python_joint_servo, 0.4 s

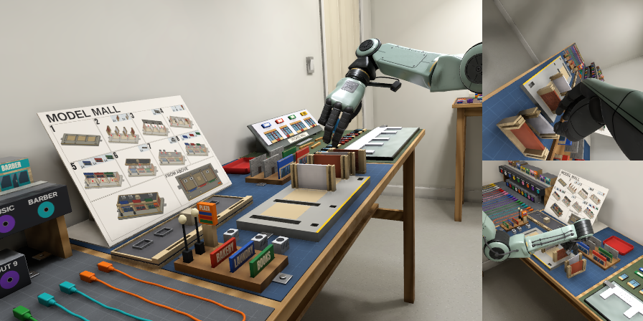R joints 53 23 83 47 -107 -119, 512 -328 108, 40 -10 -91, 31 95 3, 14, tips 19 40 149, 30 73 150, 8 73 150, -13 48 80. Torso joints 756. Base. Camera 523 670 281, 24 -95 -21, -97 -23 -10
arm.servo_j([0.929, 0.409, 1.451, 0.820, -1.867, -2.073])
arm.gripper.move(0.014)
arm.move_thumb(0.019, 0.040, 0.149)
arm.move_index(0.030, 0.073, 0.150)
arm.move_middle(0.008, 0.073, 0.150)
arm.move_ring(-0.013, 0.048, 0.080)
torso.move(0.756)
base.move(0.000, 0.000, 0.000)

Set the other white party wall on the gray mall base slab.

arm.servo_j([0.940, 0.410, 1.426, 0.816, -1.855, -2.120])
arm.move_ring(-0.013, 0.049, 0.079)
